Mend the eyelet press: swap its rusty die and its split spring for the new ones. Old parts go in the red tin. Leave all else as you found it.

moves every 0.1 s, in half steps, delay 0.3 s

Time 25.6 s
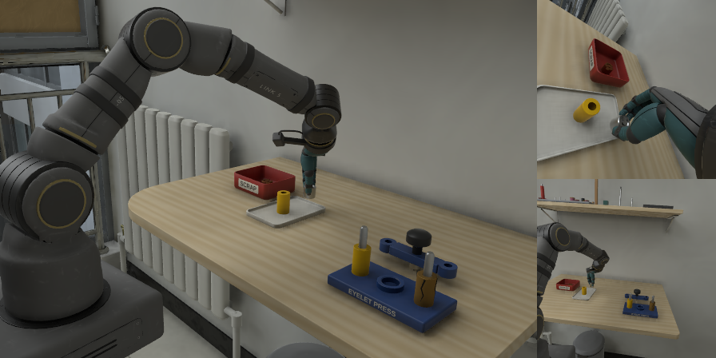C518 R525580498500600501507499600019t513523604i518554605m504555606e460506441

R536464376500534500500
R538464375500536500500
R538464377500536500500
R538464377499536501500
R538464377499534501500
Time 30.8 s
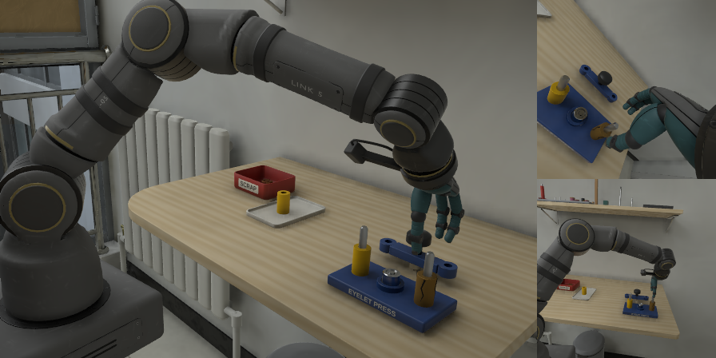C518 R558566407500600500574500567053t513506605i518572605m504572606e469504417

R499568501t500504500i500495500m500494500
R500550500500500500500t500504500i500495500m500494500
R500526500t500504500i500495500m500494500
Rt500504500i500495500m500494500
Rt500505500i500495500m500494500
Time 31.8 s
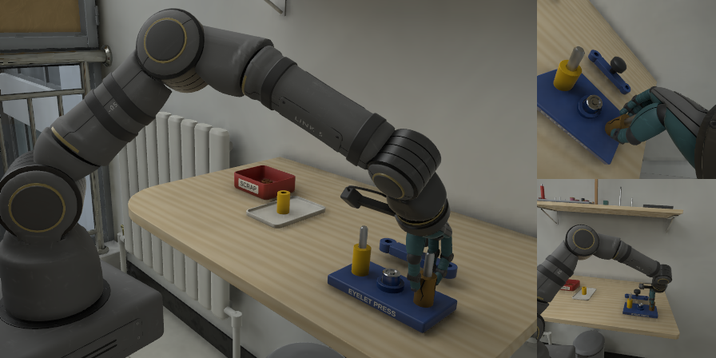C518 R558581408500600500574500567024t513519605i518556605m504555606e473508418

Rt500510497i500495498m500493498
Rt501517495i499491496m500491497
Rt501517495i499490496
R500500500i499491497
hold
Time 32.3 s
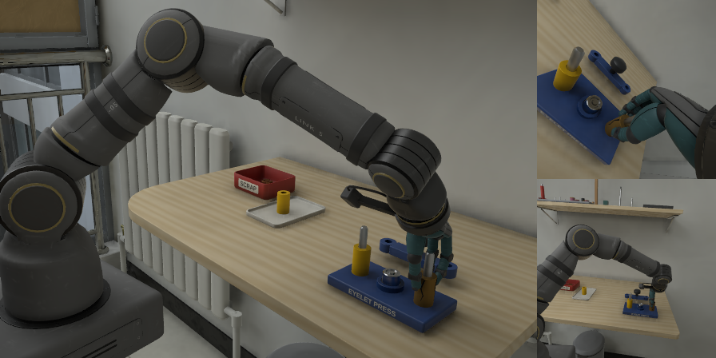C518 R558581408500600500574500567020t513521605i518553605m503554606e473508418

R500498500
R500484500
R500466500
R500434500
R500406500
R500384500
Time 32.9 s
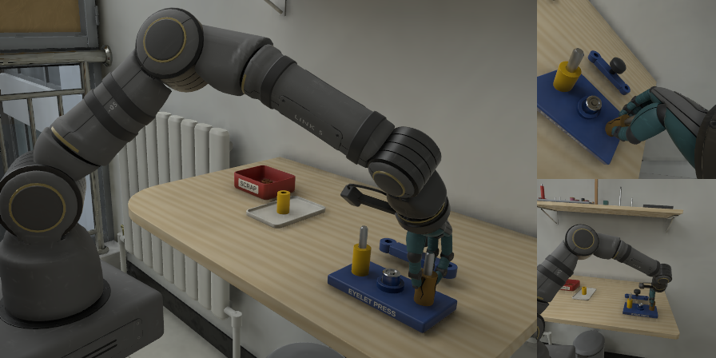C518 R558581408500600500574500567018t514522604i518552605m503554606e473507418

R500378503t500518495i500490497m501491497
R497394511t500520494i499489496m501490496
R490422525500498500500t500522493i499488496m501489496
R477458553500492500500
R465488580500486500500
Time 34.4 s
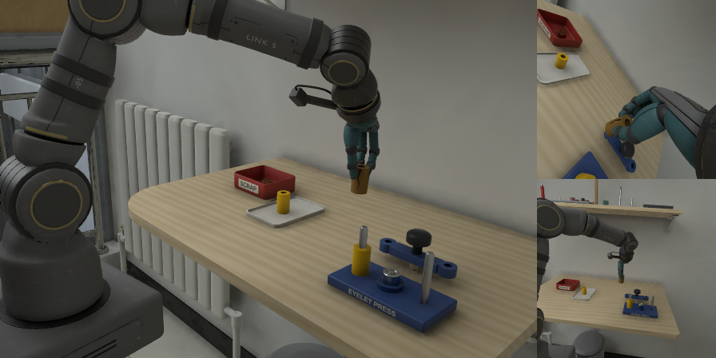C518 R539555452500600500554500584017t513522604i518551605m503554606e451494424

R447518620500478500500i500493498
R447518620500478500500
R448520622500478500500
R448518622500478500500e500516545
R447518620500478500500e502520550
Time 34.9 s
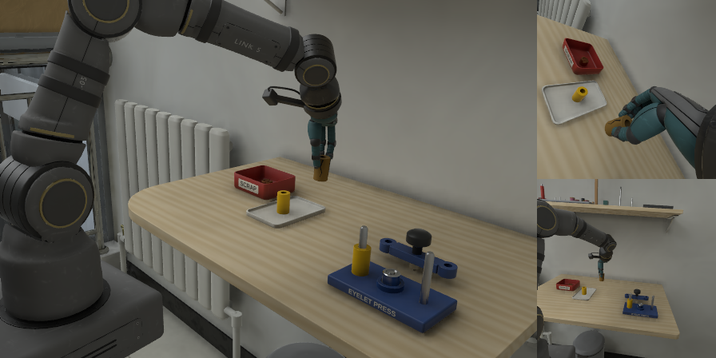C518 R526560479500600500539500592018t513522605i518551605m503554606e447494428

R447518620501476499500e501524552
R447518620503478500500
R447518620503478500500
R447518620501478501500t500518494i499491497m500491496
R450520618500478500500t501520494
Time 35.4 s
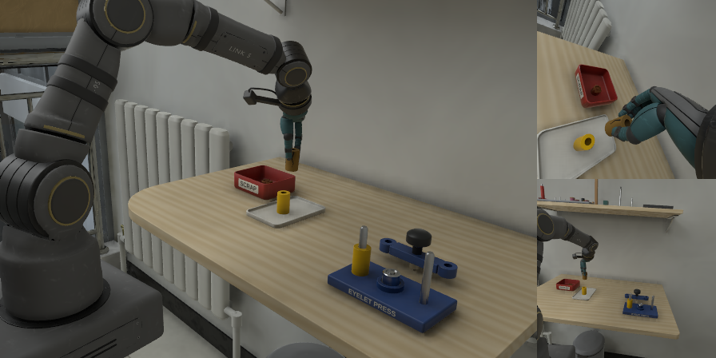C518 R514564508500600499521501598018t513522605i518551605m504554606e448498438

R453520607500480500500t501522493i499490496m500490496
R461518589501484499500i499489496m501489496
R474522558503490500500
R487526530t501519494i500491497m501490496
R497520511t500516496i500493498m501491497
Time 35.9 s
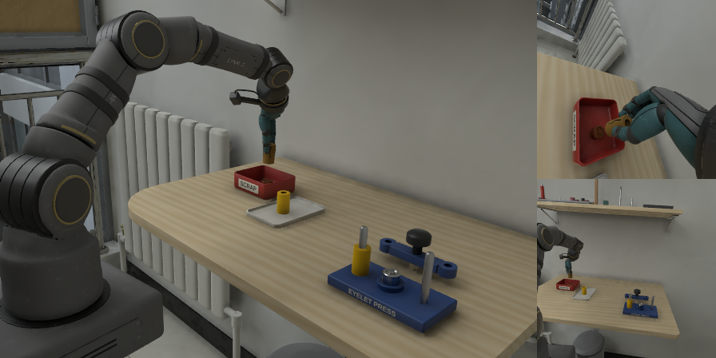C518 R502569534500600499504501600017t513522604i517551605m503554606e450508452

hold
Rm501491496
Rt500516495
hold
hold
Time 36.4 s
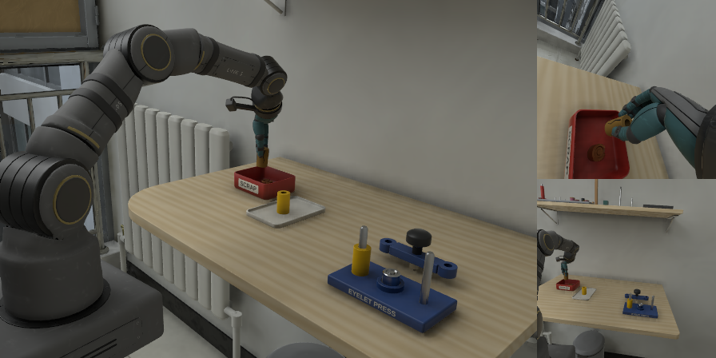C518 R499573540500600500501500600018t513522605i518551605m503554607e451513456

hold
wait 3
R499506499499498496500
R497514500499498493500
R499528501
R500540500
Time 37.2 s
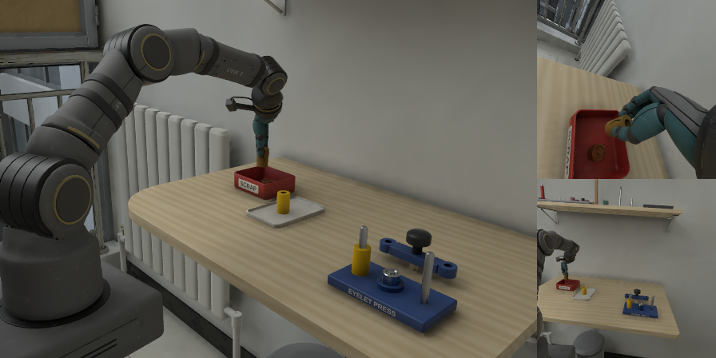C518 R499573540500600500501500600018t513522605i518551605m503554606e451513456

R501548499
R501548499
R501538499
R501526499
R501512499
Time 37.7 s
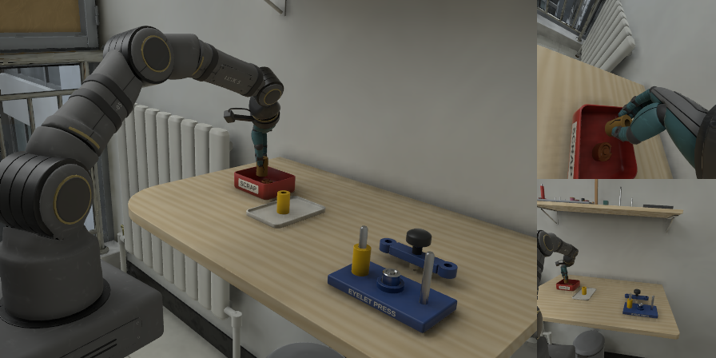C518 R499580540503600500501500600018t513522605i518551605m503554606e451514457

R500504500
hold
hold
R501502499t500508498i500497499m500496498
Rt500501500i500501500m500500501
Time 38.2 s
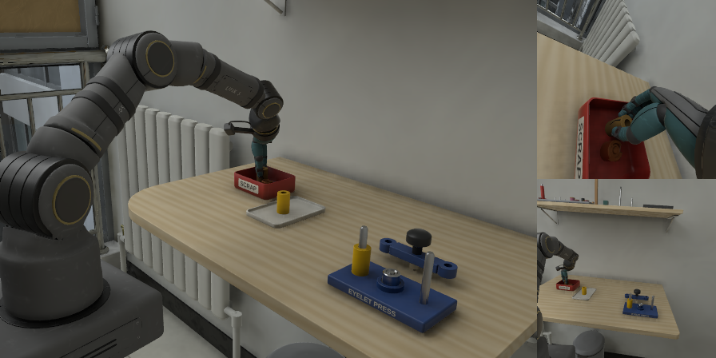C518 R499586540503600500501500600018t513522605i518551605m503554606e452515458

Rt500499500m500501500
R501496499t500499500i500502500m500502500
R500484500t500498500i500502500m500502499
R501466499t500498500i500503500m500503500
R502446493t500493499i500510500m500509499
R507434483t500489499i500514500m500513499
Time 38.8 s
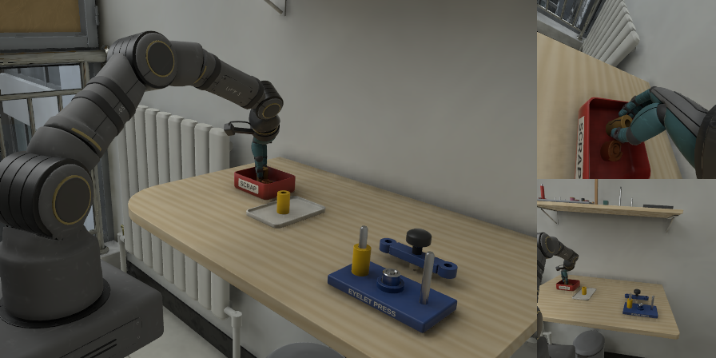C518 R499586540503600500501500600022t513520605i518553605m503556606e452515458

R512444460t500492500m500510499e489468475
R521466433501498501500i500507500e492462464
R528490402
R534500383500498503500
R536506373500498503500
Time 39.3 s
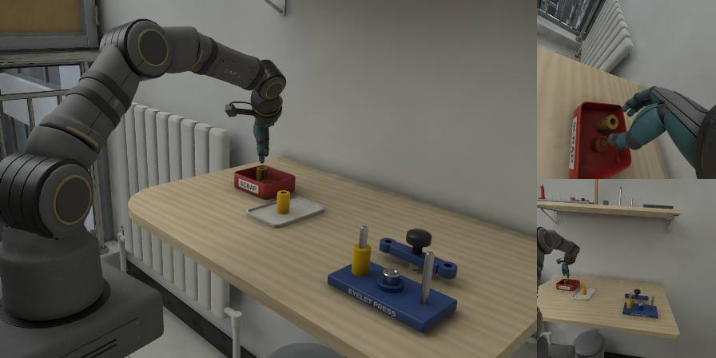C518 R500574536503600500501500600045t513510604i518567605m503569605e450511454

R536506373498496504500
R533508387
R528510405
R519520437
R512524465
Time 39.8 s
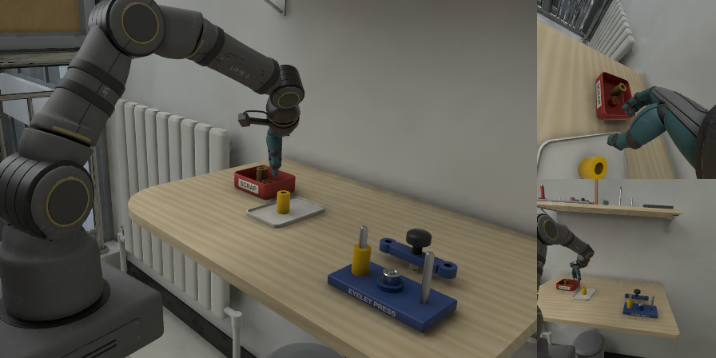C518 R508574509501600501498499600047t513509605i518569605m503569605e451501442

R505520488
hold
R500502500
hold
hold
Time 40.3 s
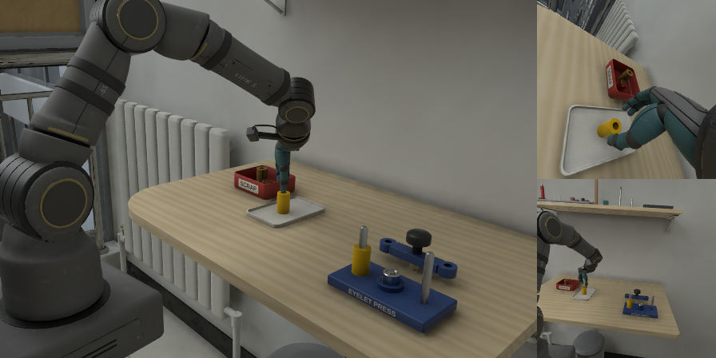C518 R511578498500600500498500600047t513509605i518569605m503569605e452499437

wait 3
R500500500
hold
hold
R501512501501498501500t500507500i500495500m500495500
R501526501
R501536501i500495500m500495500
R501536499t500505500i500495500m500495500
R501524499t500504500i500495500m500495500
Rt500504500i500495500m500495500
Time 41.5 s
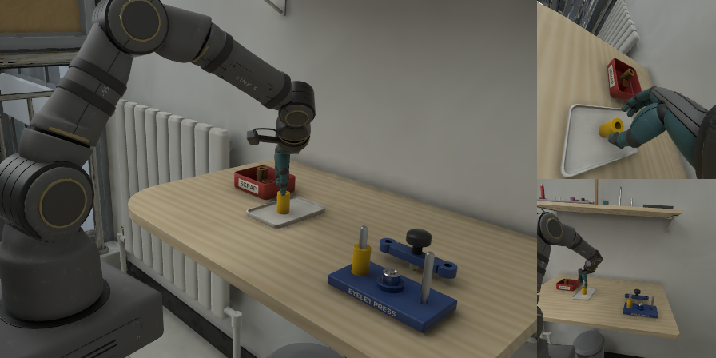C518 R511581499500600501497499600039t513514605i518566605m503566605e453500438

Rt500504500i500495500m500495500
Rt500504500i500495500m500495500
Rt500505500i500495500m500495500
Rt500505500i500495500m500495500
Rt500504499i499498500m500499500
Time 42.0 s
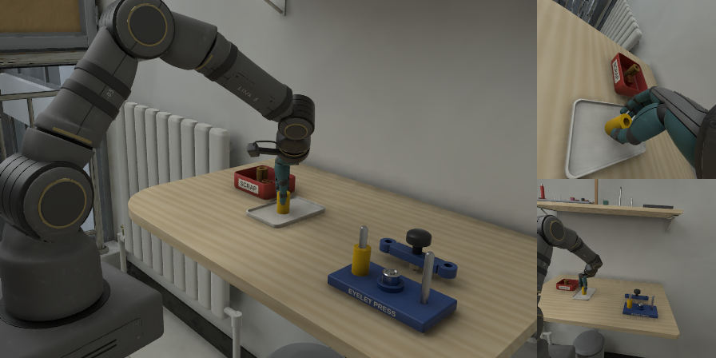C518 R511585499500600501497499600026t513519605i518558605m503559605e455502439

Rt501512497i499493498m501497499
Rt502520493i499489496m501495497
Rt502522492i499487495m501493497
Rt501519494m500492497
Rt500514496i500490497m500493498
hold
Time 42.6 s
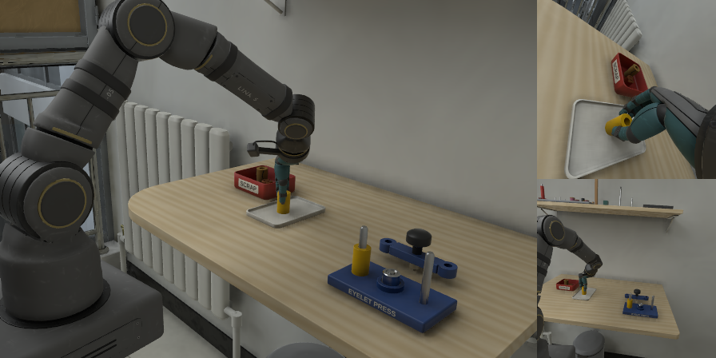C518 R511585499500600501497499600019t513523604i518554605m504556605e455502439

R500498500
R501486499
R505472493
R514456477500506500500
R525448453499512501500
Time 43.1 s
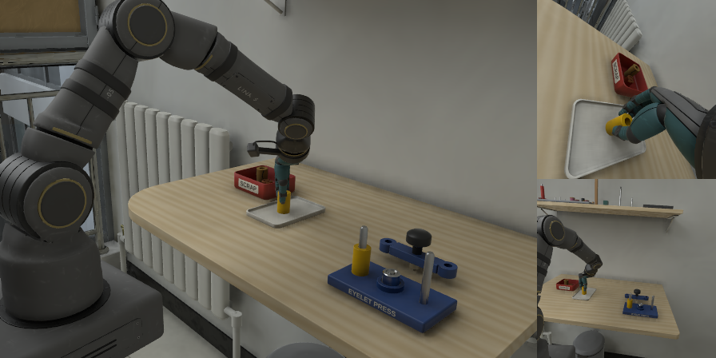C518 R511585499500600501497499600018t513523604i518553605m503556605e455502439

R538450426499520501500
R549458405500526500500
R557464393500530500500
R558466388500532500500
R557466390497532500500
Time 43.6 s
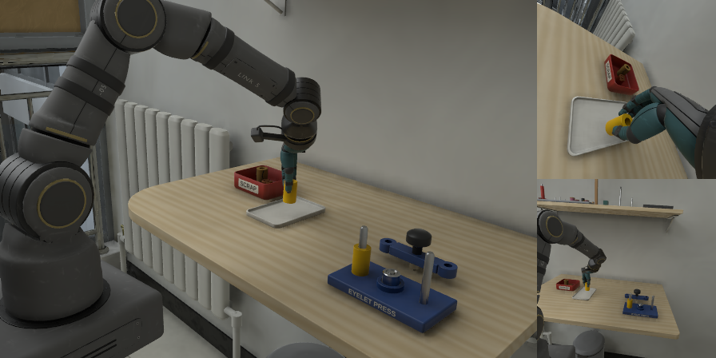C518 R515576491499600500504500600018t513523604i519553605m503556605e453498434

R557466390497530500500
R558464391500530500500e504496483
R557466390500530500500
R557466390500532500500
R557466390497532500500
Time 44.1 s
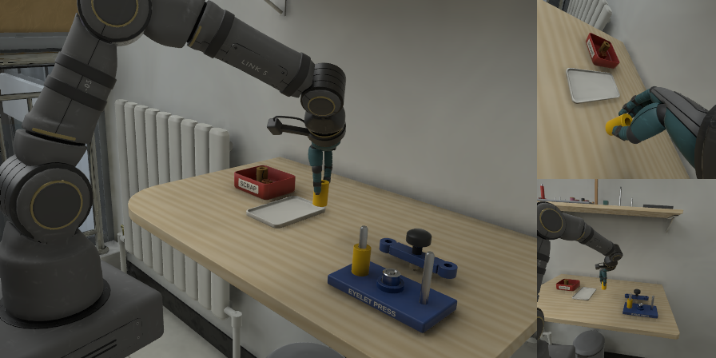C518 R528568466500600500528500596018t513523604i519553605m503556605e451495426

R558466391497532500500
R558466391499530499500
R558466391500530500500
R557466390500530500500
R555468394500530500500
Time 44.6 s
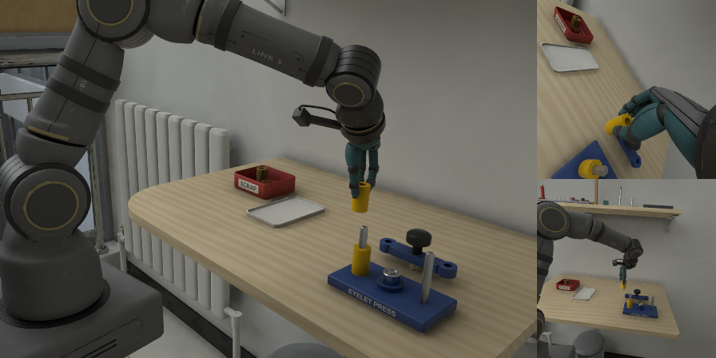C518 R541560441500600500551500586018t513523604i519553605m503556605e454495422

R552476399499528499500t502517495i499490497m501492497
R543498419499522499500t502519493i499489496m501491496
R532522439499516499500t502521492i498487495m501490496
R519536467i498487496
R509536486t502521493i499488496
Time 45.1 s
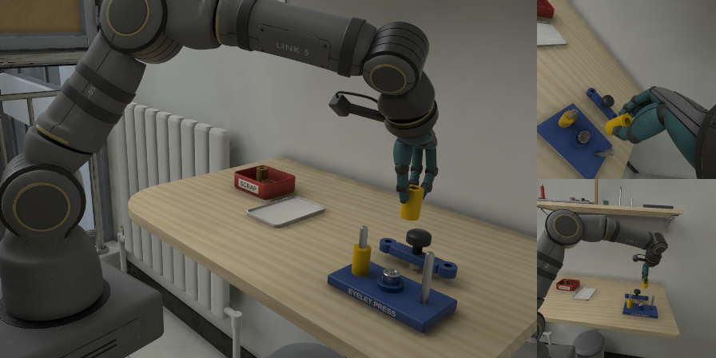C518 R554553416500600500569500572018t513524604i519553605m503556605e463500418

R503524497t501515496i500492498m500493498
R500512500
hold
Ri499491497m500492497
hold
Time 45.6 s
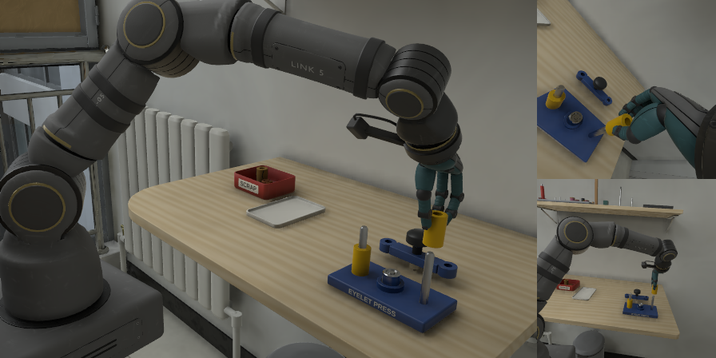C518 R558559407500600499574500567018t513524604i518553605m504556605e468503416

hold
hold
R500504503
R498510504
R498518504
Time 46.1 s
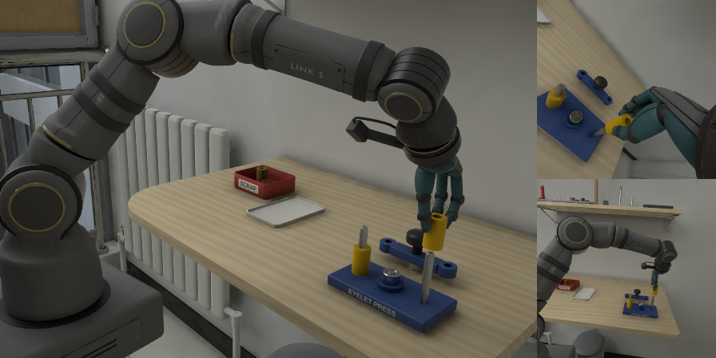C518 R558560407500600499574500567018t513523604i518553605m503555605e468503416

R500524503
R500532500e510508508
R500540500
R499552501
R500560500
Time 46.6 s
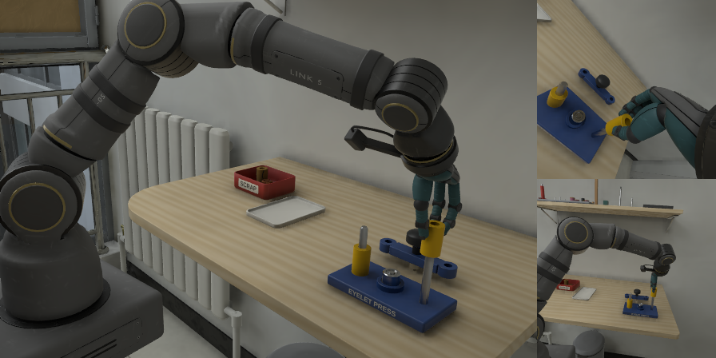C518 R558563408500600499574500567018t513523604i518553605m503555605e468503417

R500566500
R499562501
R499546501
R499532501
R500516500
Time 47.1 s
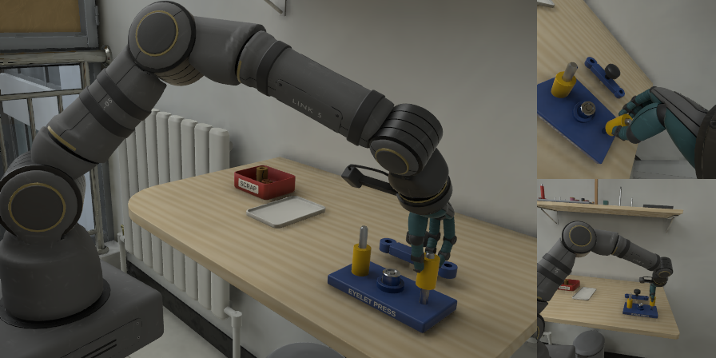C518 R558576408500600499574500567018t513523605i518553605m503555605e471505418

hold
hold
hold
R501502501t500508498i499496499m501496499
Rt499500500i500499500m500499500
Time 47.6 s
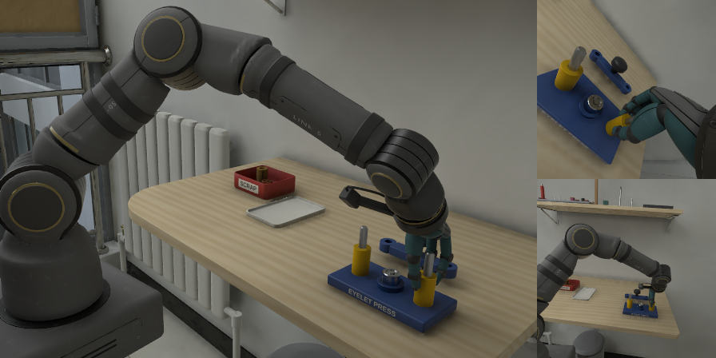C518 R558582408500600499574500567019t513522605i518553605m503555605e473507417

Rt500499500i500501500m500501500
R500498500t500499500i500502500m500502500
R500488500t500499500i500503500m500503500
R500472500t500498500i500503500m500503500
R501446501t500493500i500509500m500508500
R501424501t500488500i500514500m500512500
R503416506t500484500i500517500m501516500
R502422511m501511500
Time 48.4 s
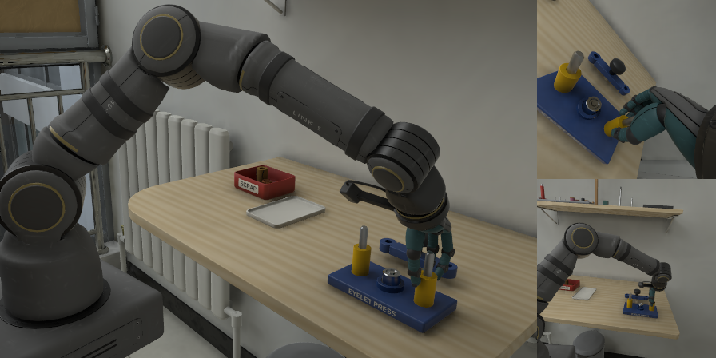C518 R557579408500600499574500567026t513520605i518557605m503559605e472506417

R507446529
R510470550501500501500
R519496577
R522512596
R524520607e509518543
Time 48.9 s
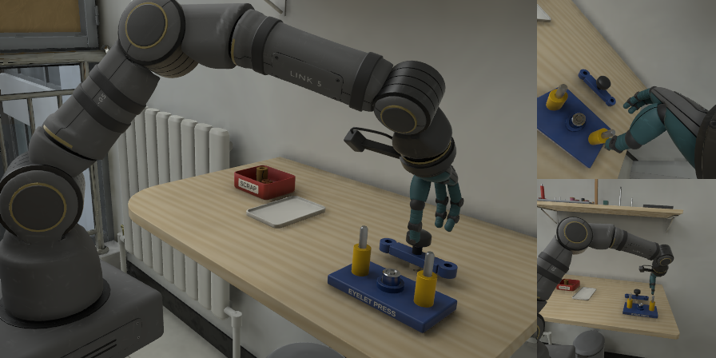C518 R558563411500600499574500567059t513503605i518575605m504575605e468503418

R524522607
R521528592t500501500
R515534570
R509536540
R505532520
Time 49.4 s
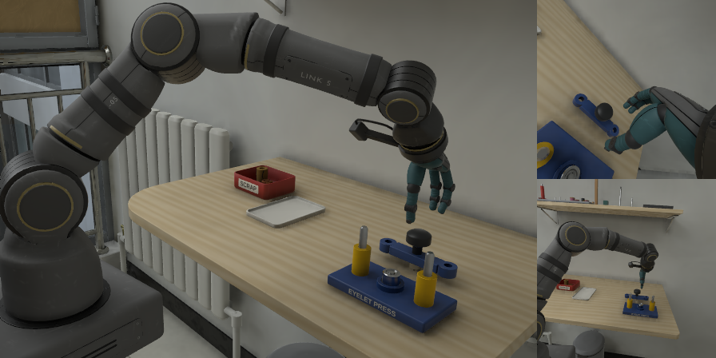C518 R563566433499600500574501567060t513502605i518575605m504575605e470506425

R503520506
hold
hold
hold
R499514499t500501500i499497500m500497500
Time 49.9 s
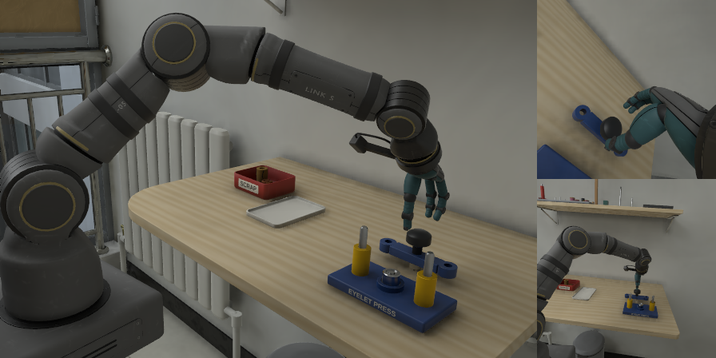C518 R565572441499600500574501567060t513503605i518575605m504575605e471509429

R497528497501498499500t500504500i499495500m500495500
R497540497i500495500m500495500
R497538497i500495500m500495500
R500526500t500503500i500495500m500495500
R500512500t500503500i500495500m500495500
Rt500504500i500495500m500495500
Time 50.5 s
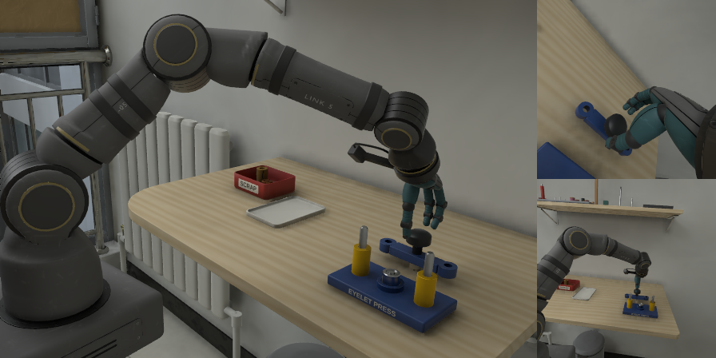C518 R565576440500600500574500567054t513505605i517572605m504572606e472510428

Ri500495500m500495500
Rt500504500i500495500m500494500
Rt500504500i500495500m500494500
Rt500504500i500495500m500494500
Rt500500499i500495500m500499500
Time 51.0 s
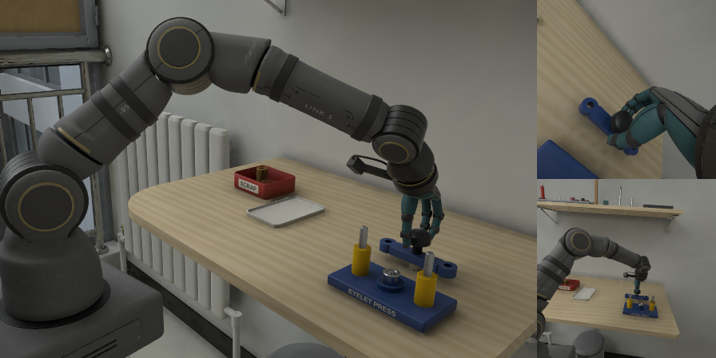C518 R564580440500600500574500568041t513510605i518563605m504564606e473510429

Rt500505499i500498499m500498499
Rt501515498i500493498m500496498
Rt501523496i500489497m500493498
Rt501523495i499487496m500492497
Rt501523495i499486496m500490497
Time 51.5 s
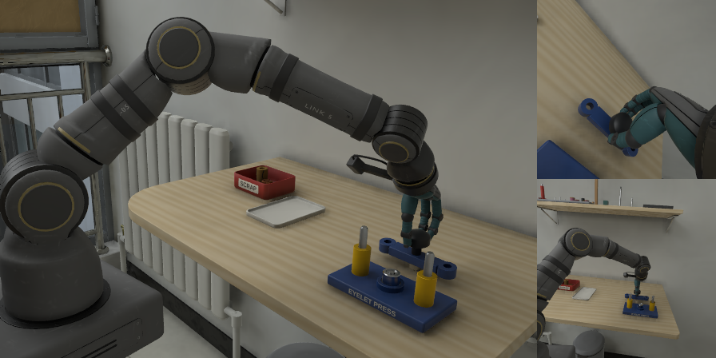C518 R565580440500600500574500568035t513511604i518558606m504559606e473510428

R500498500
R500486500
R499468499
R496438493
R487414482
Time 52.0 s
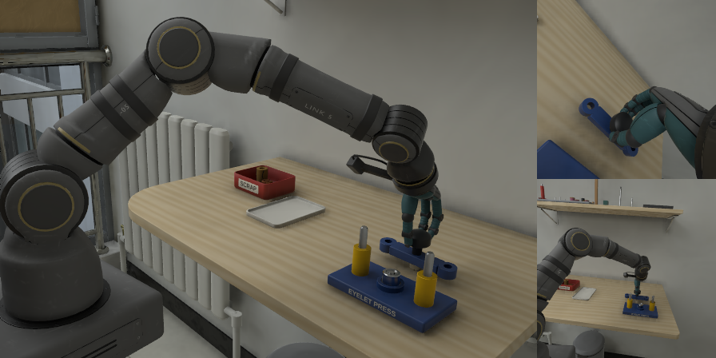C518 R565580440500600500574500568032t513514604i518558605m503559605e473510429

R471402462
R456406442
R445422423499502501500
R441442416e449460473
R447464426
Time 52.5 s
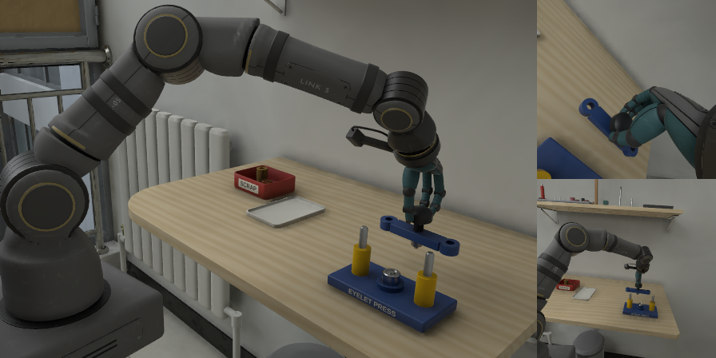C518 R563569438500600500574500568032t513514605i518557605m503559606e468505426

R459486443
R474508465
R485520481
R495518494
hold
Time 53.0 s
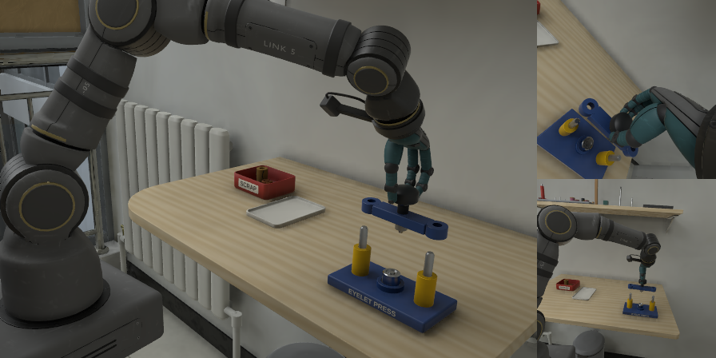C518 R550554421500600500574500567032t513514605i518557605m503559606e458497420

R500502500
hold
hold
R503502503497498503500
R503508506494496503500
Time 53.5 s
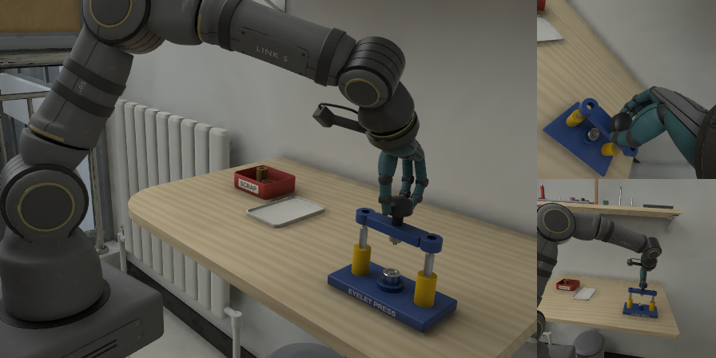C518 R548558418500600500574500567032t513514605i518557605m503559606e457496420

R503516506
R501522504
R501532501
R500540500
R500538500
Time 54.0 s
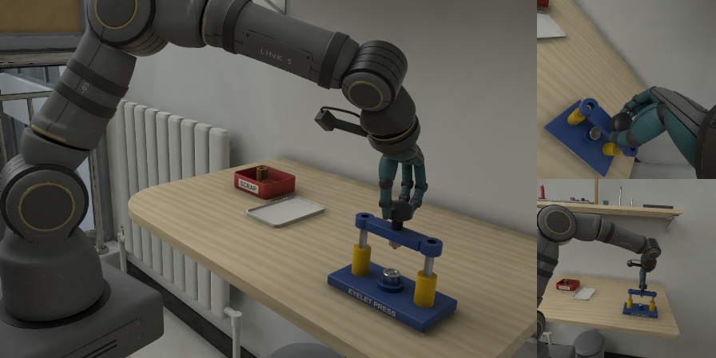C518 R549560418499600497573503568032t513514605i518557605m503559606e458497420

R500530500
R500516500
hold
hold
hold
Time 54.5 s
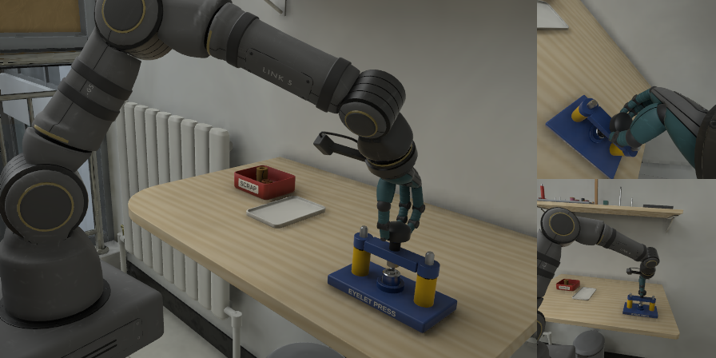C518 R549568418499600497573503568032t513514605i518557605m503559606e460498421

R501504501t501512498i500493498m501495498
Rt501500500i500499500m500499500
Rt500499500i500501500m500501500
R500498500t500499500i500502500m500502500
R500488500t500499500i500502500m500503500
R500472500t500498500i500503500m500503500
R499450499t500493500i500510500m500510500
R495430494t500489499i500515500m500514499
